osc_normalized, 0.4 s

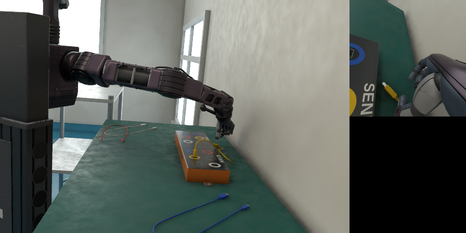R 438 -559 41, 0 8 -100, 100 -5 0, 18, tips 13 17 90, 14 59 91, 5 36 62, -8 34 55, -18 33 50. Base. Camera -811 -905 376, 89 40 -20, 42 -90 9

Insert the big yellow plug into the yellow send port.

[-0.010, -0.009, -0.008, 0.149, -0.039, -0.429, 0.58, 0.006, -0.023, 0.005, -0.004, 0.041, 0.016, 0.006, 0.000, 0.013, 0.000, 0.000, 0.012, -0.003, -0.002, 0.007, 0.000, 0.000, 0.000]
